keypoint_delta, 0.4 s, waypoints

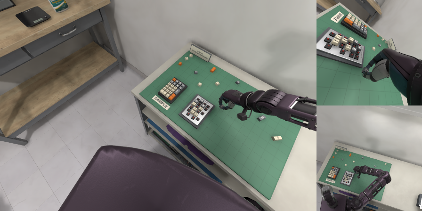R 289 526 273, 0 100 0, -44 0 90, 4, tips 13 27 104, 13 50 106, 6 37 56, -8 34 50, -18 34 45. Base. Camera 588, 0 89 46, 100 0 0

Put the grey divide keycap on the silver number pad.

R413502522502501508495501492t501507498i501493498m500500500r500500500l500500500 B500500500
